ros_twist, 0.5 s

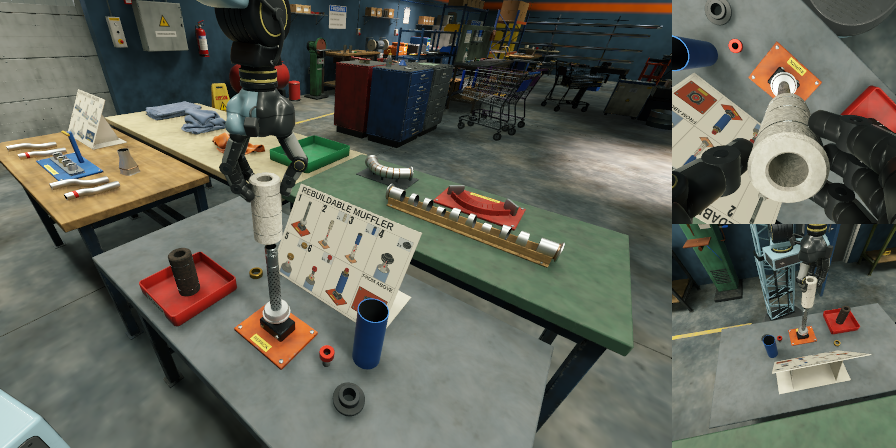R 597 -115 432, 0 1 -100, -37 93 1, 53, tips 0 -35 175, 30 28 176, 0 40 179, -30 27 177. Base. Camera 136 -439 702, 79 30 -54, 38 -92 4

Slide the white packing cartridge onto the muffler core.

twist: {linear: {x: -0.004, y: -0.006, z: -0.014}, angular: {x: 0.01, y: -0.01, z: 0.06}}
gripper: {position: 0.038}
thumb: {thumb_x: 0.000, thumb_y: 0.000, thumb_z: 0.000}
index: {index_x: 0.000, index_y: 0.000, index_z: 0.000}
middle: {middle_x: 0.000, middle_y: 0.000, middle_z: 0.000}
ring: {ring_x: 0.000, ring_y: 0.000, ring_z: 0.000}
cmd_vel: {linear: {x: 0.000, y: 0.000}, angular: {z: 0.000}}
